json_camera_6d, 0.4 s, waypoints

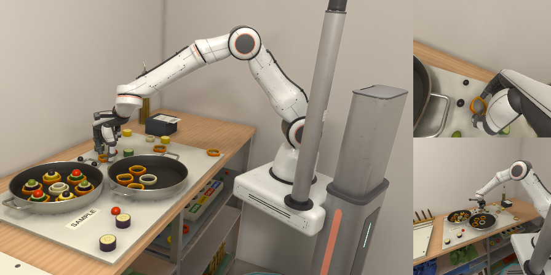R -385 66 1335, -9 93 36, -69 -32 66, 28, tips 21 32 176, 22 101 178, 9 62 94, -14 58 84, -30 58 76. Base. Camera 599, 8 -93 -35
{"arm": {"position": [-0.385, 0.066, 1.335], "rotation": [-0.723, 0.189, -0.665, -0.686, -0.315, 0.656], "gripper": 0.028, "thumb": [0.021, 0.032, 0.176], "index": [0.022, 0.101, 0.178], "middle": [0.009, 0.062, 0.094], "ring": [-0.014, 0.058, 0.084], "little": [-0.030, 0.058, 0.076]}, "base": [0.000, 0.000, 0.000]}

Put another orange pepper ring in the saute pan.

{"arm": {"position": [-0.337, 0.025, 1.302], "rotation": [-0.705, 0.196, -0.682, -0.704, -0.313, 0.638], "gripper": 0.013, "thumb": [0.022, 0.042, 0.174], "index": [0.023, 0.093, 0.176], "middle": [0.009, 0.064, 0.089], "ring": [-0.014, 0.060, 0.080], "little": [-0.030, 0.059, 0.073]}, "base": [0.000, 0.000, 0.000]}
